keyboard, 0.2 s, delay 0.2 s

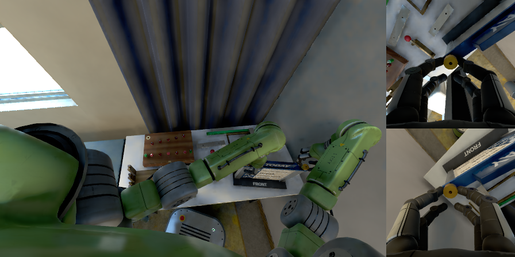R 499 659 244, 0 100 0, -82 0 57, 21, tips 18 -18 147, 18 19 146, -18 15 145, -18 -14 145. L 227 658 235, 0 100 0, 72 0 -69, 22, tips 19 19 148, 18 -19 148, -18 -15 147, -18 15 147. Base. Camera 890, 0 84 55, 100 0 0

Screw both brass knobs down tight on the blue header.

R> x18 thumb 0 2 -1 index 0 -2 -1 middle 0 -1 2 ring 0 2 2 L> x19 thumb 0 -10 -9 index 0 12 -14 middle 0 11 -11 ring 0 -11 -11
